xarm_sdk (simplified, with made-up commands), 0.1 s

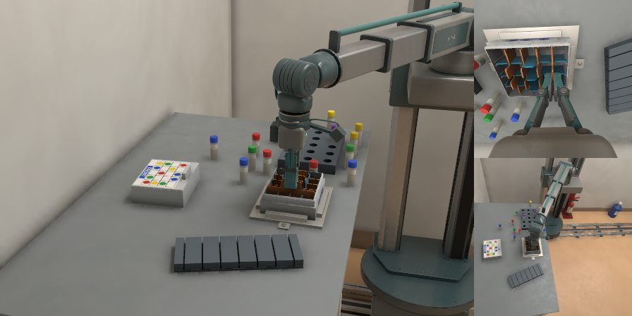R 767 -387 79, 0 0 -100, 100 -3 0, 1. Base. Camera 1866 -237 635, -88 -22 -41, -24 97 0
arm.set_servo_cartesian([766.7, -387.3, 79.1, 180.0, 0.0, 88.3])
arm.set_gripper_position(11)
base.move(0.0, 0.0, 0.0)

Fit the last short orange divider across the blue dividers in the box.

arm.set_servo_cartesian([766.7, -387.3, 69.1, 179.9, 0.1, 88.3])
arm.set_gripper_position(100)
